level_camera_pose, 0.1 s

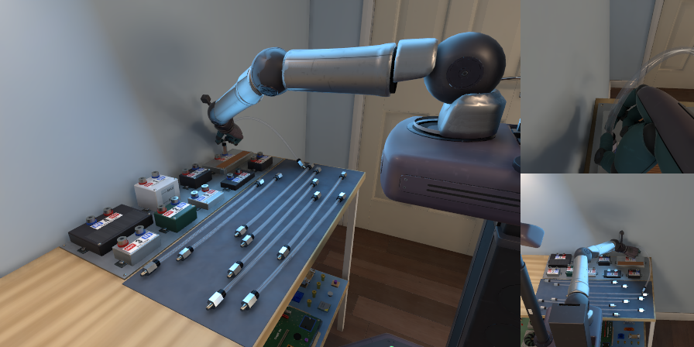R -154 380 1160, -43 81 40, 69 0 73, 0, tips 19 36 104, 19 56 106, 7 45 63, -11 43 56, -22 42 51. Base. Camera 451, -1 40 91, 100 3 0
R461595540457581540569500573000t500500500i500500500m500500500r500500500l500500500 B500500500

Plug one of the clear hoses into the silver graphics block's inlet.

R461594540457581540569500573000t503524485i505476484l501500501
